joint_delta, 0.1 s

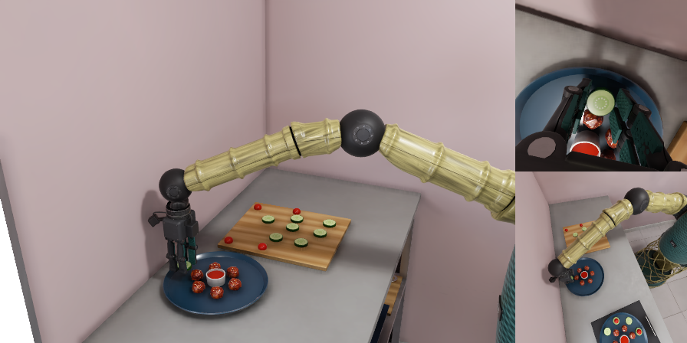R joints 116 -5 20 49 -17 -69 25, 987 -25 851, -1 0 -100, -10 -99 0, 38. Torso joints 481. Base. Camera 384 1049 1659, 31 -86 -41, -94 -33 -1

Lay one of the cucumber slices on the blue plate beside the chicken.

R493500497507499514501498 B500500500
